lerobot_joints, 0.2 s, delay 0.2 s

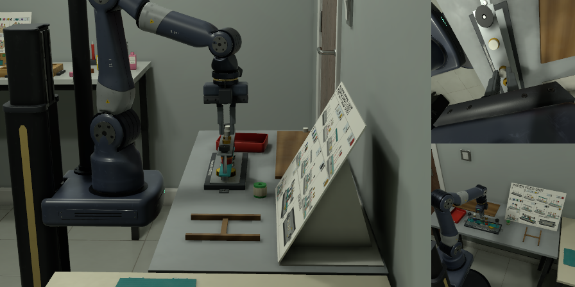R joints 17 6 100 0 73 73, 370 -96 115, 1 0 -100, 100 0 1, 16. Torso joints 340. Base. Camera 464 -1880 570, -7 96 -27, 100 6 -2
{"j1.pos": 17.2, "j2.pos": 6.1, "j3.pos": 100.1, "j4.pos": 0.0, "j5.pos": 73.4, "j6.pos": 73.0, "grip.pos": 15, "t1.pos": 340.2, "forward.pos": 0.0, "left.pos": 0.0, "turn_left.pos": 0.0}

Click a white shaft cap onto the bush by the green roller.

{"j1.pos": 17.2, "j2.pos": 6.4, "j3.pos": 100.7, "j4.pos": 0.0, "j5.pos": 72.5, "j6.pos": 73.0, "grip.pos": 0, "t1.pos": 340.1, "forward.pos": 0.2, "left.pos": -0.1, "turn_left.pos": 0.0}
